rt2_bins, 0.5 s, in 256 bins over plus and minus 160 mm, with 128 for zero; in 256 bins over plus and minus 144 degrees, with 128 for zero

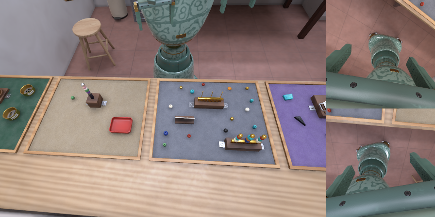R 372 -176 259, 0 0 -100, 0 -100 0, 110. L 386 143 272, 0 0 -100, 0 -100 0, 110. Base. Camera 966 -272 657, -49 8 -87, 24 97 -5

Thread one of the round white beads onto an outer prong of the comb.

0 128 128 128 128 128 128 0 128 128 128 128 128 128 0 134 118 127
